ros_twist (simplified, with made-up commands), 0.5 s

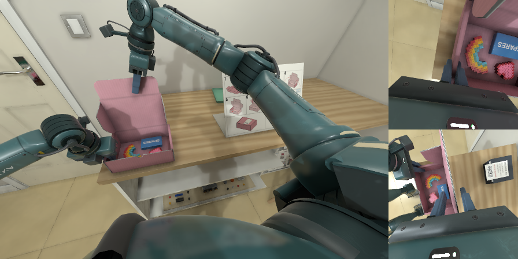R 583 -35 1053, 21 34 -92, 97 -19 15, 34. L 492 124 848, 34 -7 -94, -20 -98 0, 9. Base. Head -25 42. Camera 105 -35 1241, 67 -31 -67, -42 -91 0

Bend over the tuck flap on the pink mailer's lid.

right_twist: {linear: {x: 0.000, y: 0.000, z: 0.000}, angular: {x: 0.00, y: 0.00, z: 0.00}}
right_gripper: {position: 0.000}
left_twist: {linear: {x: 0.000, y: 0.000, z: 0.000}, angular: {x: 0.00, y: 0.00, z: 0.00}}
left_gripper: {position: 0.000}
cmd_vel: {linear: {x: 0.000, y: 0.000}, angular: {z: 0.000}}
head: {pan: 0.00, tilt: 0.00}
